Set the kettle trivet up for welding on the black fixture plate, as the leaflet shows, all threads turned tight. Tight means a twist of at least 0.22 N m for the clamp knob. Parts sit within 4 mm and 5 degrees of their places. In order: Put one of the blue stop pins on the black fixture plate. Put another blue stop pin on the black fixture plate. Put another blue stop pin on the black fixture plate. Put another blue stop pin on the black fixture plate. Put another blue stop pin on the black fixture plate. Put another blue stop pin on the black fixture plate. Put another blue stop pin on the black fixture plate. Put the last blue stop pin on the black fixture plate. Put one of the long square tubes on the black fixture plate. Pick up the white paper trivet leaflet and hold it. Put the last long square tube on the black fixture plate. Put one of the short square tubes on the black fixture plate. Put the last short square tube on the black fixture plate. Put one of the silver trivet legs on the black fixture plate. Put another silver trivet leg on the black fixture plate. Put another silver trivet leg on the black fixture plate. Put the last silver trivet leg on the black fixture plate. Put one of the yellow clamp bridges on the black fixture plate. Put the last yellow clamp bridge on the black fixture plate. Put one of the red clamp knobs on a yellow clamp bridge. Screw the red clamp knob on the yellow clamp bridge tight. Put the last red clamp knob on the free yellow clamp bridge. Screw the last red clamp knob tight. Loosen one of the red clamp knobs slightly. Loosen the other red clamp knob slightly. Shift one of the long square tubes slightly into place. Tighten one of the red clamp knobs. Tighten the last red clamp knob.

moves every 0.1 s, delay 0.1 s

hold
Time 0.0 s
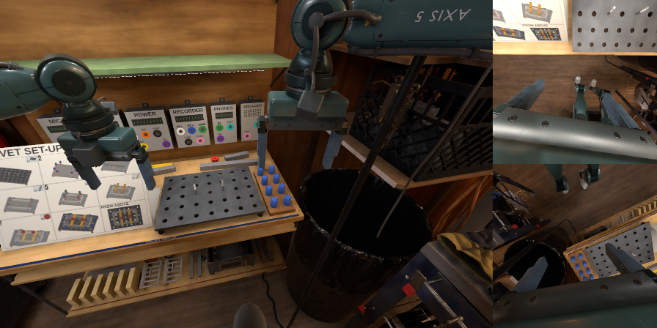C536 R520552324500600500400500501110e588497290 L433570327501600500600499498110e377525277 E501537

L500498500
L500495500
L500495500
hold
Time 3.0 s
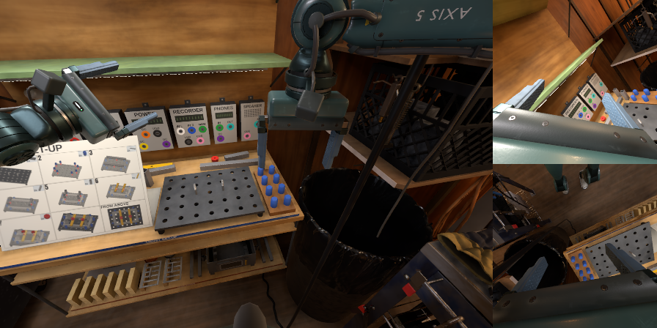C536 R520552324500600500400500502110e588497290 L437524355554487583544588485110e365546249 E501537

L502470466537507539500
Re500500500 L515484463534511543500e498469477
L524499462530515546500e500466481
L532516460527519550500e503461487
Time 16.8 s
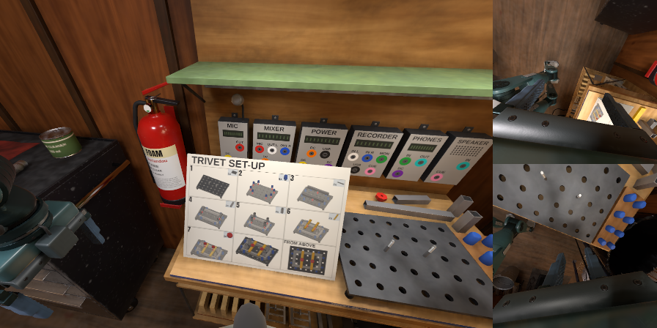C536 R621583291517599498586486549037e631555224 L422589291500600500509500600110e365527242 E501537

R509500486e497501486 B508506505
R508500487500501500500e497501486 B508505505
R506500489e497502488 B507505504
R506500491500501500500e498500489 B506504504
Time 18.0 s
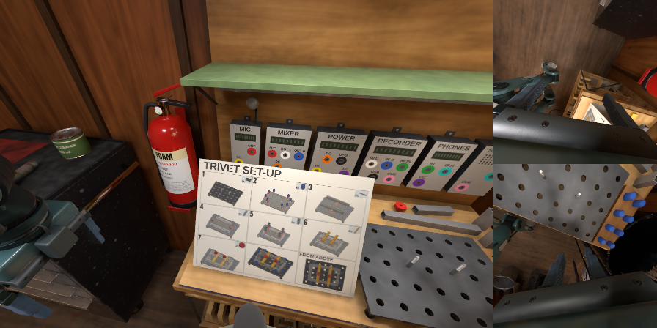C536 R628582280517598497588486546037e628557212 L422588291500600500509500600110e365527242 E501537

hold
E497501
E480505
E451511
E417519
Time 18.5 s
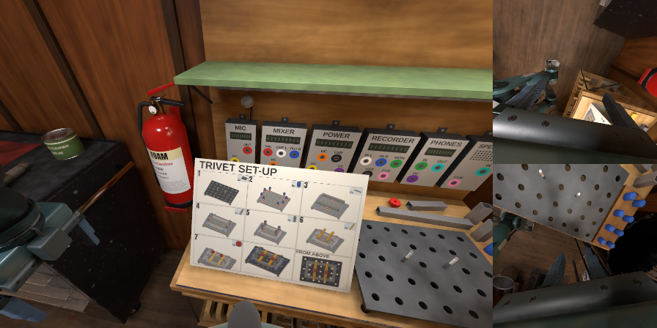C537 R626582286517598498586486550037e629557218 L419588287500600500504500600110e364527236 E498537

E390526
E374529
E374529
E390525
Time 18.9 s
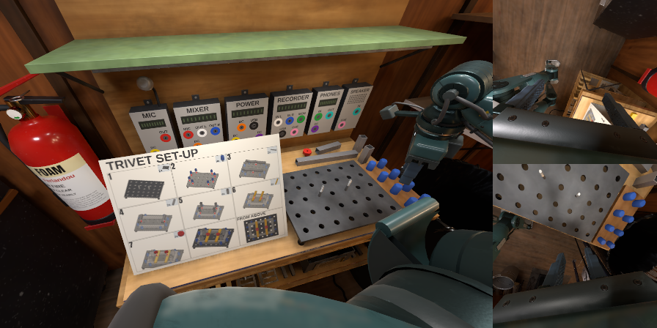C543 R586580339516598506554486583037e620554280 L401586246500600500458500591110e376525176 E471543

E420519
hold
hold
hold
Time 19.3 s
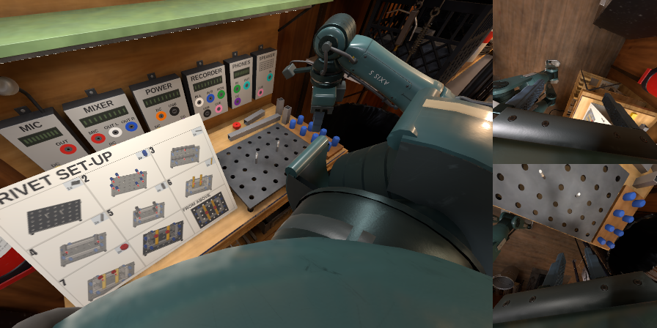C548 R545579363513598511523486596037e596553319 L402585214500600500430500572110e401523139 E452548

hold
hold
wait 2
R500505508502509500500e502491501
R500511517504519501500e502484503
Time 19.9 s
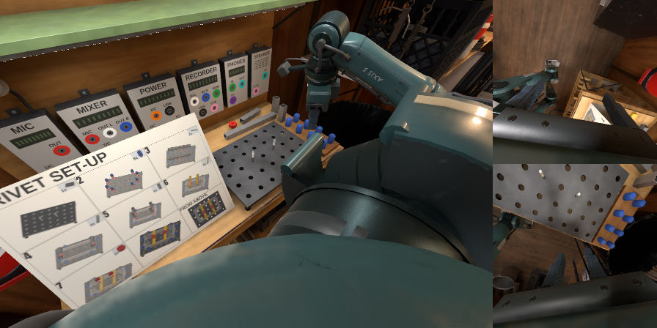C548 R544579364513598511524486596037e596551320 L402584214500600500430500571110e402523139 E451548

R500516525505526502500e498479508
R499519531506532502500e494481513
R499522536508537502500
R499524539510540503500
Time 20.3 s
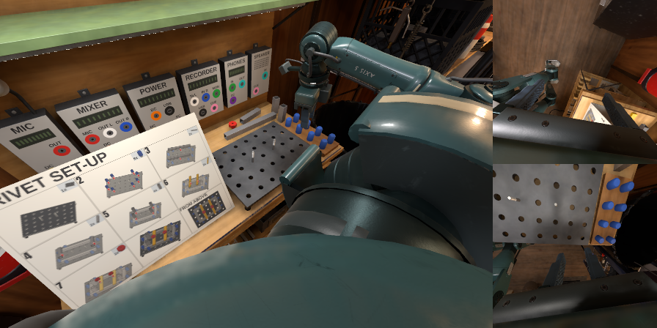C548 R544585374516598512556481580037e595545323 L402584214500600500430500571110e402523139 E451548

R499526541511543504500
R499527543511545504500
R499528544512546504500
R499527544513545505500
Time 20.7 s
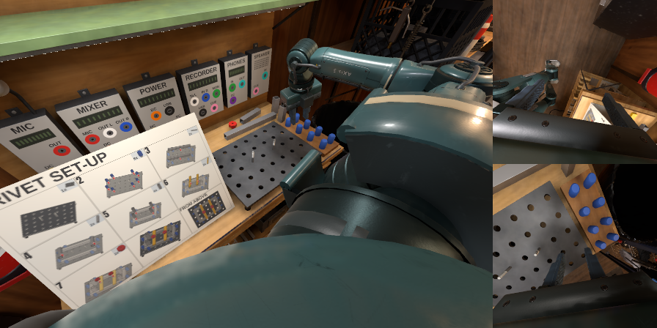C548 R543596392520597515594477527037e588540332 L402585214500600500430500571110e402523139 E451548

R499526542513543505500
R499525540513541505500
R499522537512538505500
R500520533511534505500e468497519
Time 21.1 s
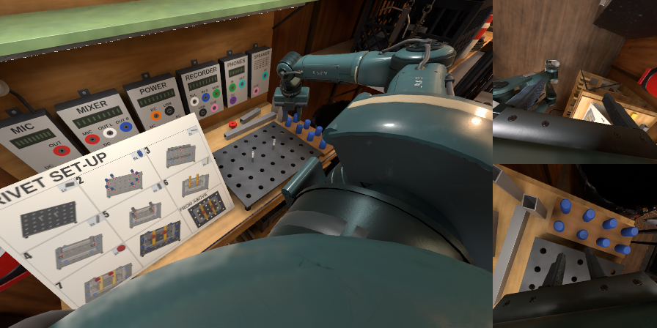C548 R542608410524595519590485460037e575536343 L402585214500600500430500571110e402523139 E451548

R500516528510528504500e471499515
R499512521508521503500e477502511
R499506511504511502500e488502506
R500501504
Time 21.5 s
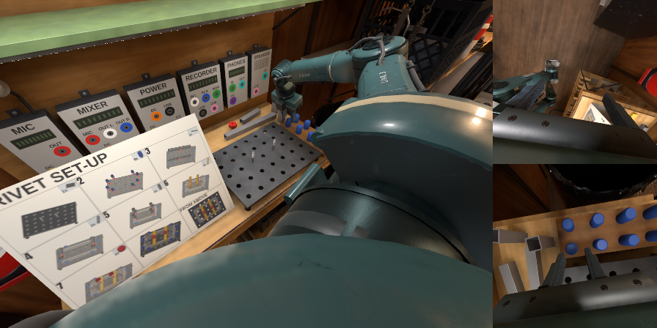C548 R542616422527594521565498424037e562536350 L402585214500600500430500571110e402524138 E451548

hold
R500500500500500500500
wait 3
R500501500
R500503500
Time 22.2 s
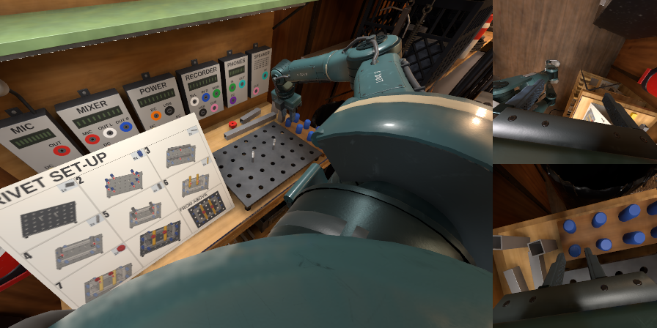C548 R542616423527594521563500422037e561536350 L402584214500600500430500571110e402523139 E451548

R501508501
R503512503
R505515504
R504516504
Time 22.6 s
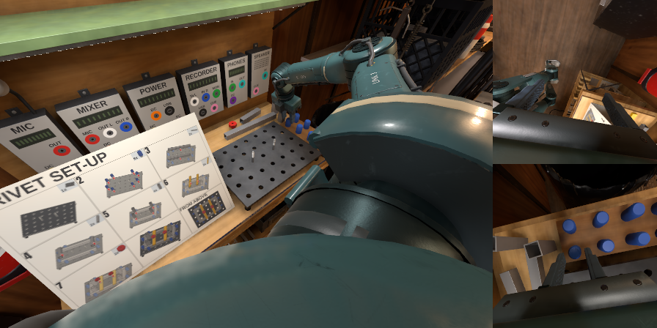C548 R543620424527594521563500422037e558538351 L402585214500600500430500571110e402523139 E451548

R503511502
R502505501501500500463
hold
R500500500500500500500
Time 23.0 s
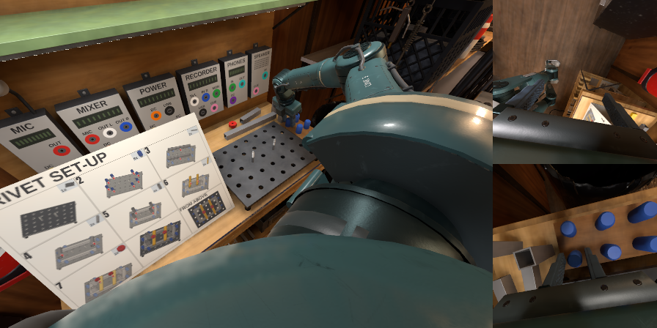C548 R544624425527594522563500422037e557539352 L402584214500600500430500571110e402523138 E451548

hold
hold
hold
R500499500
R500494500
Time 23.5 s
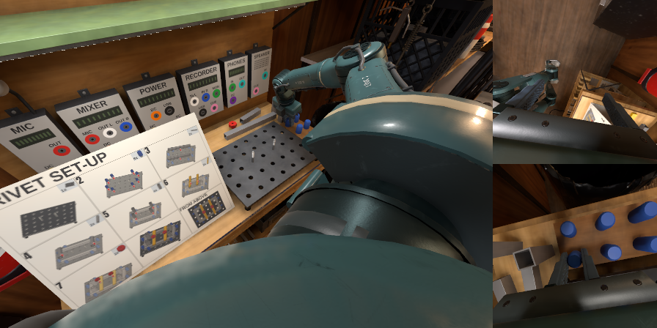C548 R544624425527594522563500422024e557539352 L402584214500600500430500571110e402523138 E451548

R500488500
R500483500
R499479498499499500500
R491480492497492500500
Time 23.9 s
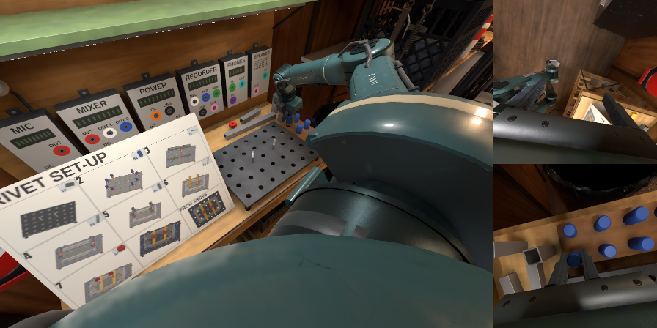C548 R544619425527594522563500422024e559537351 L402584214500600500430500571110e402523138 E451548

R483484485494483501500
R476487478491474501500
R471489472490468502500
R465492467490463503500
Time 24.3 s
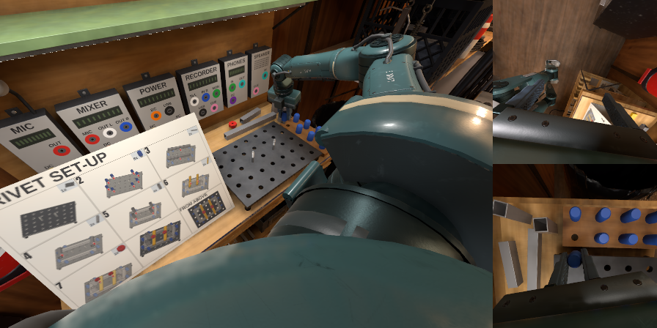C548 R534611416518597518587493451024e567535348 L402584213500600500430500571110e402523138 E451548

R461493464490459503500
R458495462491455504500
R456496460492453505500
R455498458494452506500
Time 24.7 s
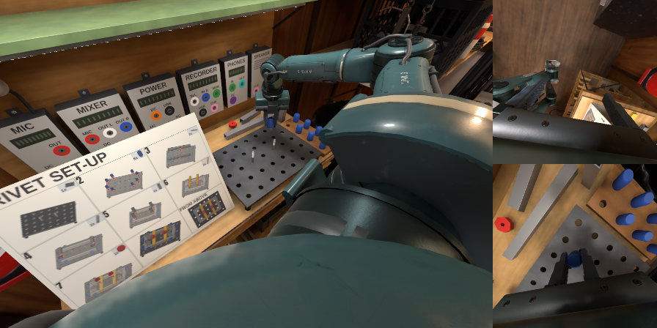C548 R518609401504599513600495508024e570535346 L402585213500600500430500571110e402523138 E451548

R455499457496452508500
R455501458499452509500
R456502459501453509500
R457504460502454509500
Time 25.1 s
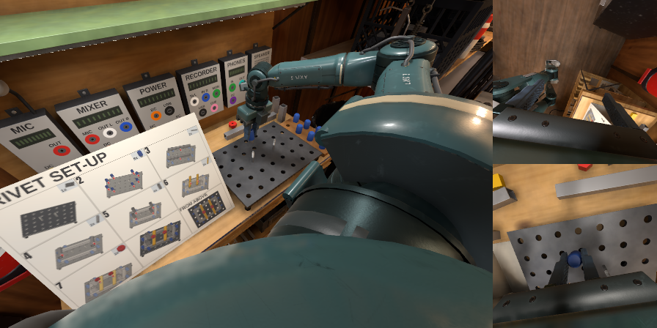C548 R498609383486599506568505573024e571535345 L402584214500600500430500571110e402523139 E451548

R460506462504457509500e490499506
R464507466505461509500e488499507
R469509470505466509500e487501507
R474511476504472508500e488502506
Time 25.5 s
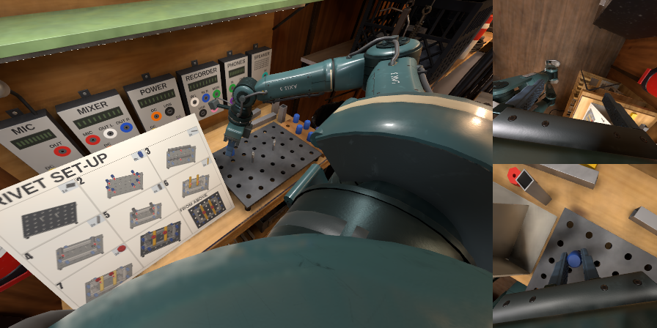C548 R480613365471596498505504600024e565536348 L402585213500600500430500571110e402523139 E451548

R481511482504479506500
R490506490503489503500
R497502497501496501500
hold
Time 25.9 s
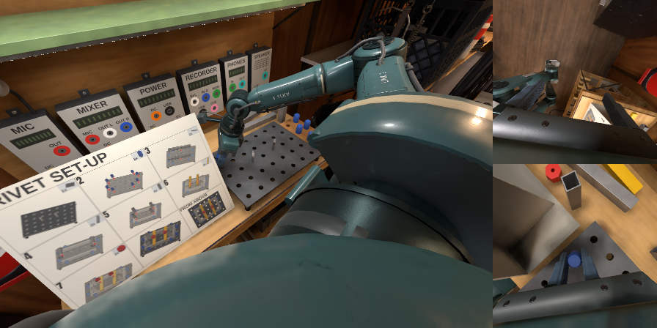C548 R475616360466594495484500599024e562536350 L402585214500600500430500571110e402523139 E451548

hold
hold
R500502500
R500505500
R500509500
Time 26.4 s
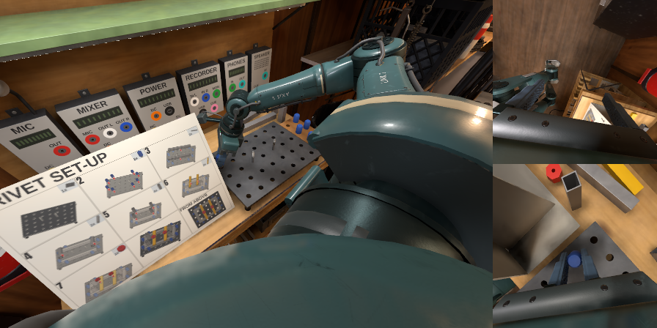C548 R474617360466594495484500599024e562537350 L402585214500600500430500571110e402523139 E451548

R500512500
R500509500
R500503500
R500501500
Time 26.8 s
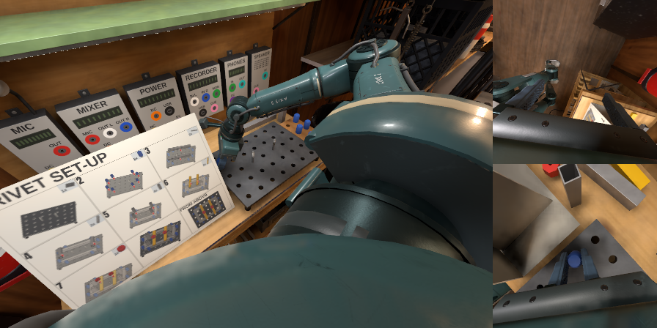C548 R474621360466594495484500599024e561537350 L402585213500600500430500571110e402523138 E451548

hold
hold
R500500500
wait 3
R500500500500500500513
hold
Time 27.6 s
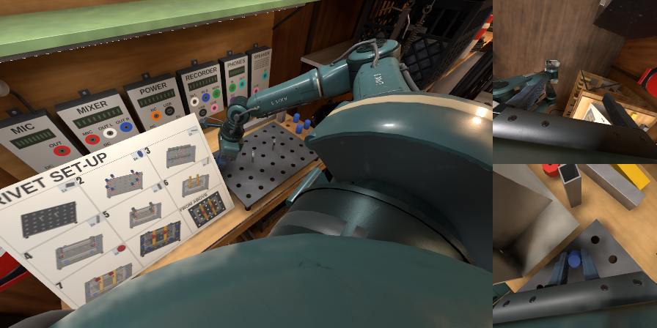C548 R474621360466594495484500599028e561537350 L402585214500600500430500571110e402523139 E451548

hold
hold
R501498500
R504491500
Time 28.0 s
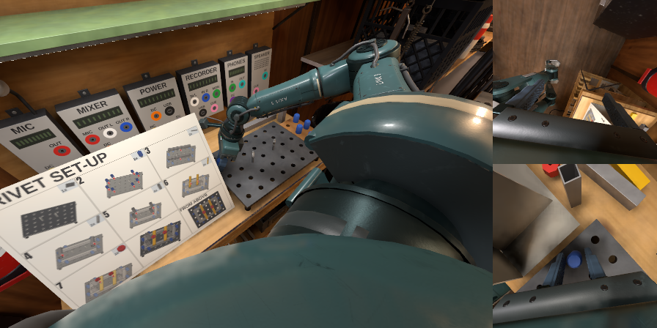C548 R475621360466594495484500599037e561537350 L402585214500600500430500571110e402523139 E451548

R507483501
R509475502
R513474504
R521478511500500498500
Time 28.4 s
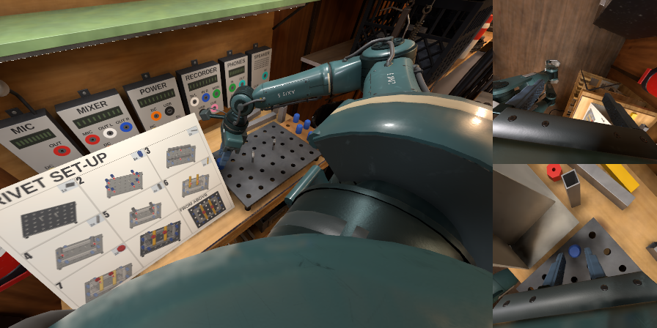C548 R479611361466594495484500599037e568536347 L402585214500600500430500571110e402523139 E451548

R530484517500500497500
R537489524500500496500
R543494529500500494500
R546497532500500493500
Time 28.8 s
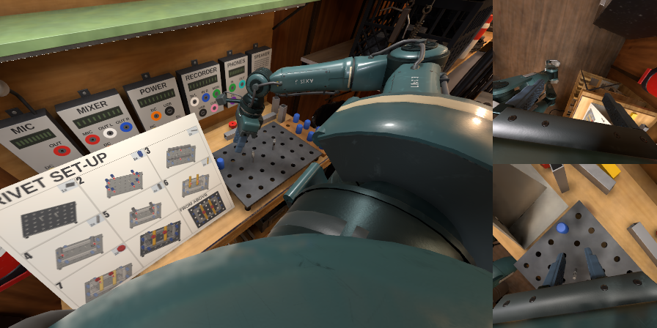C548 R492606370471595495484500599037e575536343 L402585214500600500430500571110e402523139 E451548

R549500534501500493500
R551504536501500493500
R552506537501500493500
R551508537501500492500
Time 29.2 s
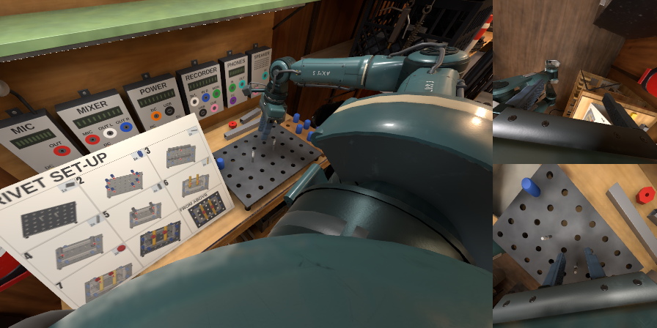C548 R517606387482598496484501599037e581537338 L402585214500600500430500571110e402523139 E451548

R550510536502500492500
R548512535502500493500
R546512533502500493500
R542512531502500493500
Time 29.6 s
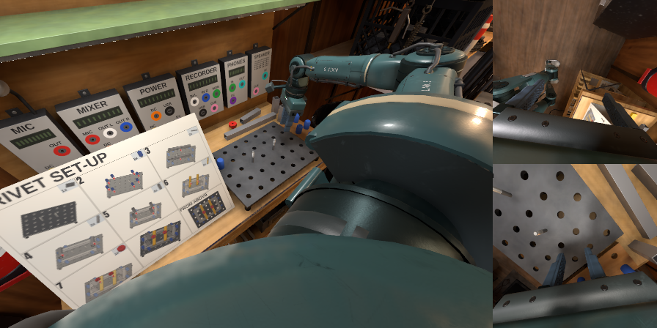C548 R536611401491600497485501599037e580537339 L402585214500600500430500571110e402523139 E451548

R536511527502500494500
R529509522501500495500
R521507516501500497500e489499507
R509504508501500498500
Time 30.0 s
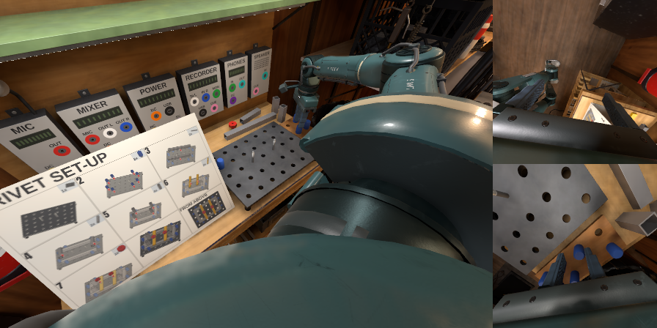C548 R551615411499600499485501599037e575538343 L402585214500600500430500571110e402524138 E451548

R502501502
hold
hold
hold
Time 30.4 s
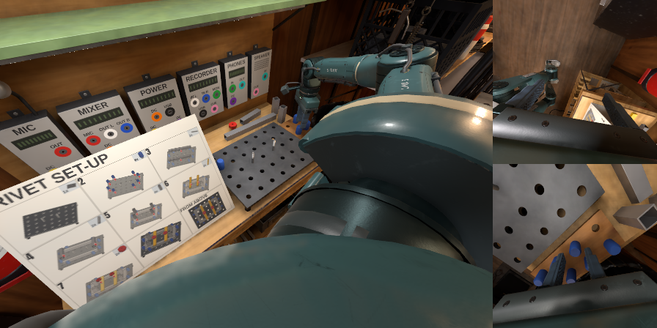C548 R553616413500600500485500599037e573538344 L402586214500600500430500571110e401524139 E451548

R500501500
R501503500501501500500
R501509500
R501514500
R500518500
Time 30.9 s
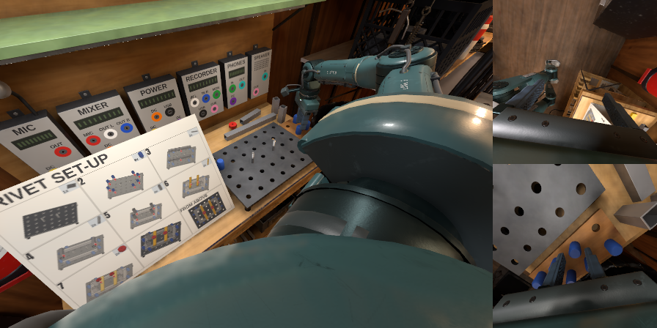C548 R553620413500600500486500599037e572539344 L402586214500600500430500571110e401524139 E451548

R500519500
R499513500
R500506500500500500463
hold
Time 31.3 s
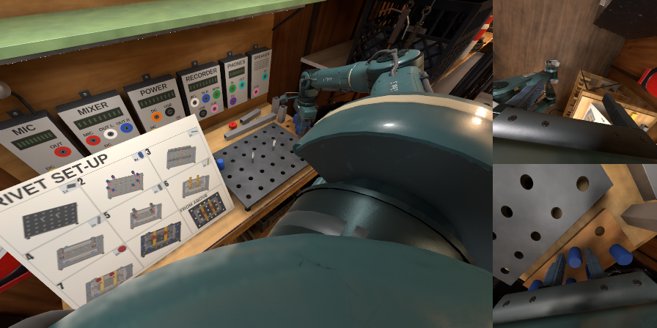C548 R553626413500600500486500599036e570540346 L402586214500600500430500571110e401524139 E451548

hold
hold
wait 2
R500499500
R500494500
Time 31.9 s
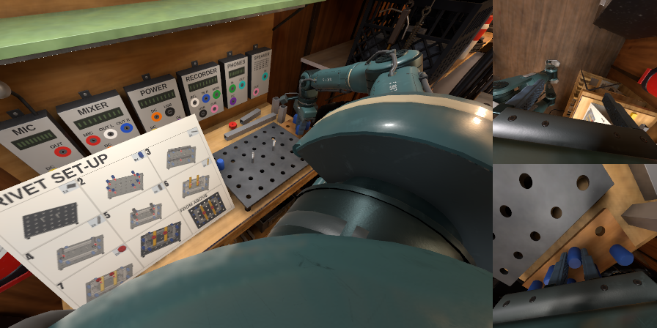C548 R553626412500600500485500599024e570540346 L402586214500600500430500571110e401524139 E451548

R500488500
R500482500
R498479499500501500500
R486481493500507500500
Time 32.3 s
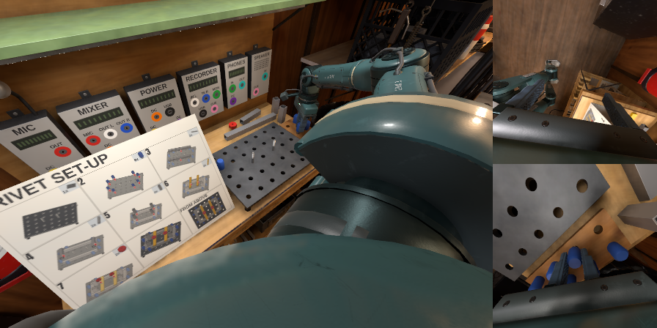C548 R553621412500600500485500599024e572539344 L402586214500600500430500571110e401524139 E451548

R472484487500515500500
R459486482500523500500
R451489478500528500500
R446492476500532501500
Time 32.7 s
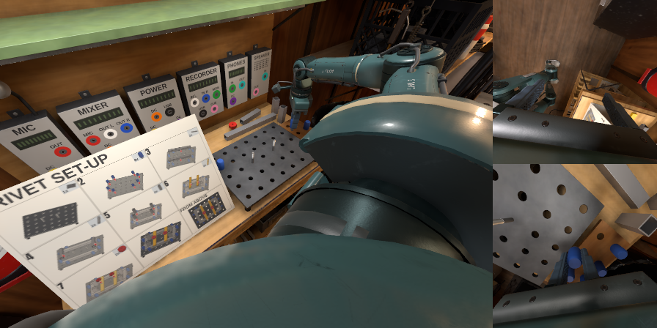C548 R539613406501600501512499599024e575537343 L402586214500600500430500571110e401524139 E451548

R444495474500535501500
R443497474499537500500
R443499474499538500500e478498513
R443501474500538500500e474497514
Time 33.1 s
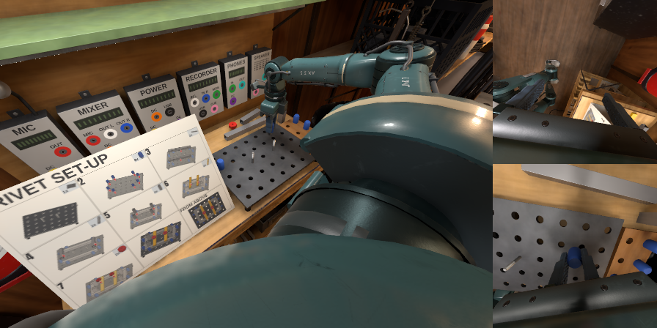C548 R517612396500600500555500584024e570537346 L402586213500600500430500571110e401524139 E451548

R444503474500537501500e471499513
R446506475500534501500e467501513
R449508477500530500500
R457510480500525500500
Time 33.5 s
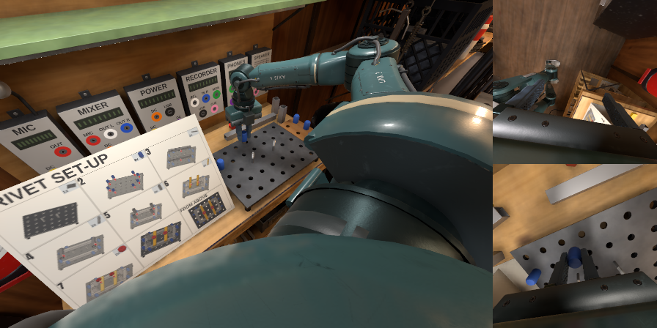C548 R492613385500600500590500543024e557537352 L402586214500600500430500571110e401524139 E451548

R466510484500520500500
R482506491500511500500
hold
hold
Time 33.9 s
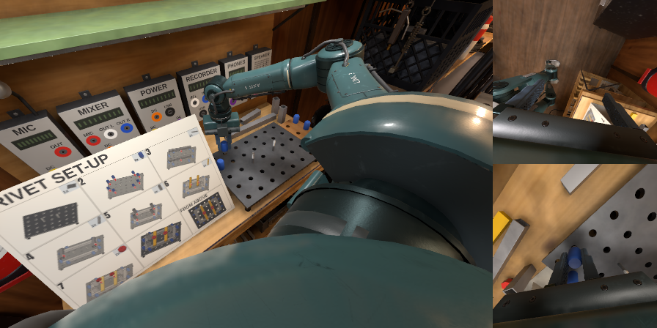C548 R478617378500600500599499515024e546539354 L402586213500600500430500571110e402524139 E451548

hold
hold
R500500500
R500501500
R500503500
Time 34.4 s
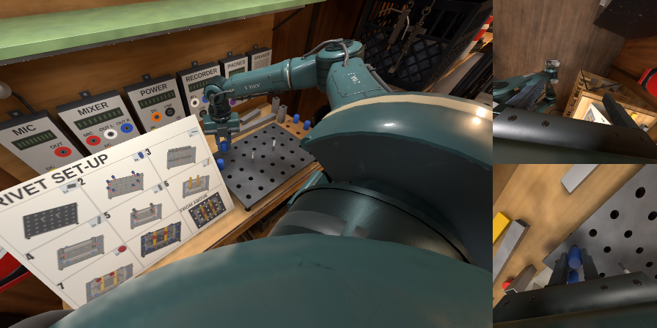C548 R478617378500600500599500515024e546539354 L402586214500600500430500571110e401524139 E451548

R500504500
R500508500
R501511500
R501508500
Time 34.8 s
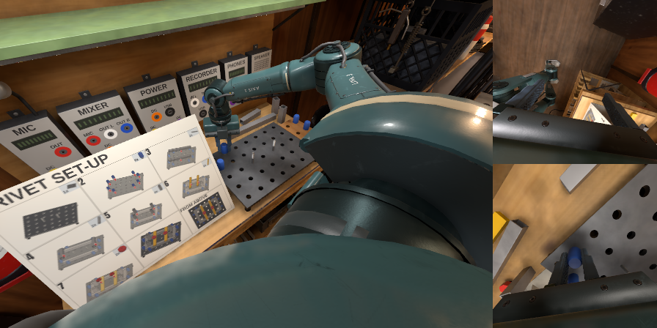C548 R478621378500600500599500515024e545540355 L402586214500600500430500571110e401524139 E451548

R500503501
R500501501
hold
hold
R501501500500500500513
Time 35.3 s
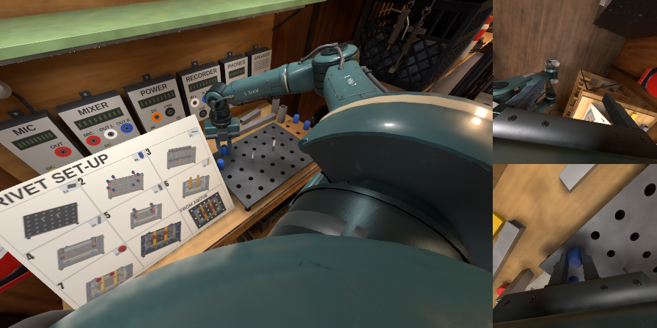C548 R478622378500600500599500515024e545540355 L402586214500600500430500571110e401524139 E451548

hold
hold
hold
R499495500
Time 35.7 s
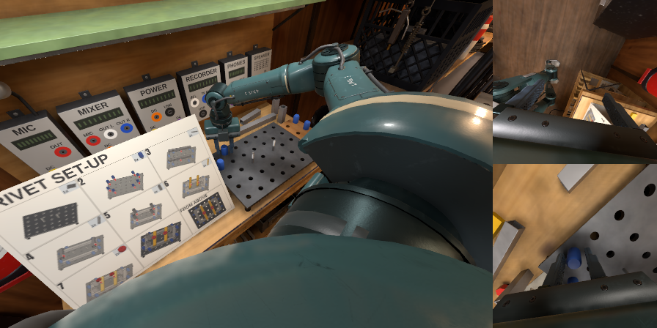C548 R478622378500600500599500515037e545541355 L402586214500600500430500571110e401524139 E451548

R499487500
R500479500
R500472500
R507472502500495500500
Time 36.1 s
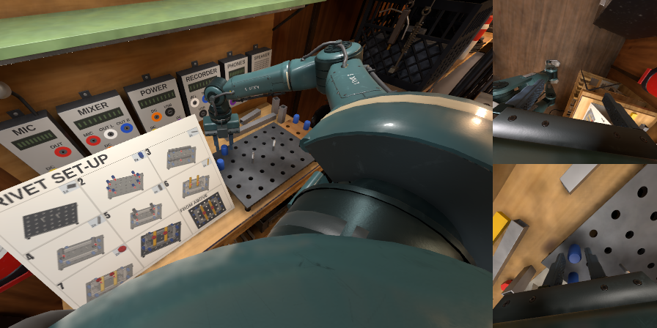C548 R478616378500600500599500515037e547538354 L402586214500600500430500571110e401524139 E451548

R519478506500487500500
R532486511500479500500
R541491514501471500500
R548496516501466500500
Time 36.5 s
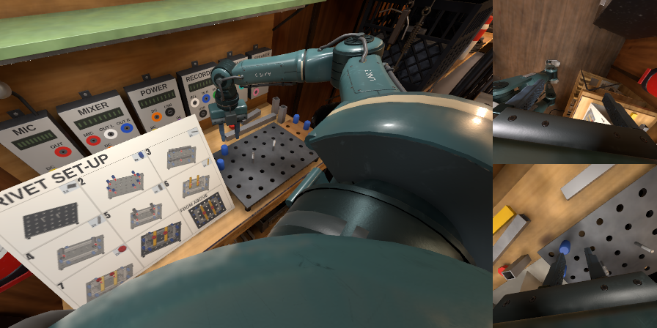C548 R486607381500600500594500533037e555536353 L402586214500600500430500571110e402524139 E451548

R553500518500462499500
R557503518500458499500
R559505518500456499500
R559507517500456499500
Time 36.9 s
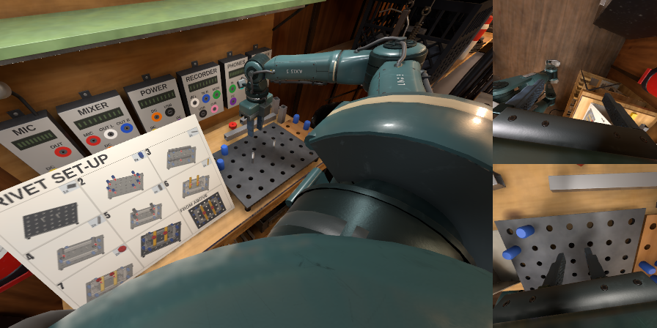C548 R512607389500600501555499584037e574537344 L402586214500600500430500571110e401524139 E451548

R559509516500455500500
R558511514500456500500
R556511513500459499500
R552511512500461499500
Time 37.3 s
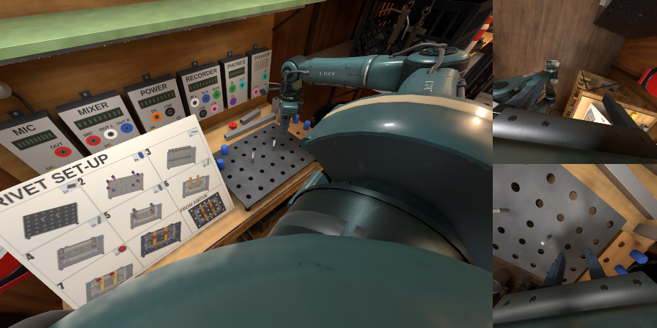C548 R535610395499600501499499600037e582537338 L402586214500600500430500571110e401524139 E451548

R548511510499465500500e509502491
R541510508499470500500e506503494
R533508506500476500500e504503496 Le499501500
R522505504500484499500
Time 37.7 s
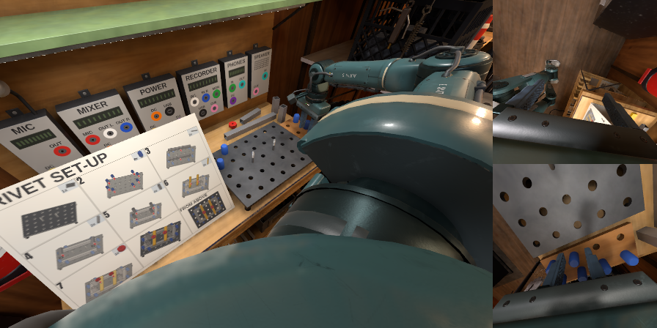C548 R556614400499600500449500586037e586536334 L402585214500600500430500571110e402524139 E451548

R509502502
R502501500500498499500
hold
hold
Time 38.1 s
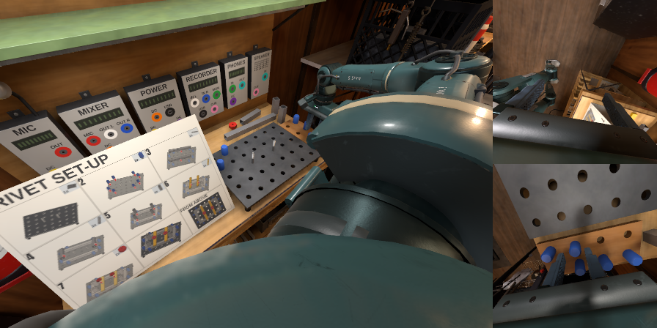C548 R562617401500600500437500578037e586538334 L402586214500600500430500571110e401525138 E451548

hold
R500501500
R500504501
R500509501
R499514500
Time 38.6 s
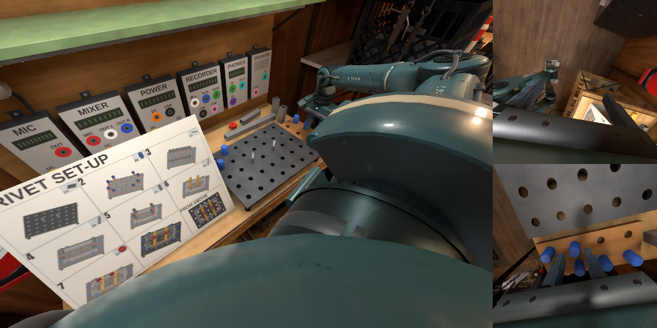C548 R562618401500600500437500578037e586537334 L402586214500600500430500571110e401525139 E451548

R499518500
R500519500
R500513500
R500506500500500501463
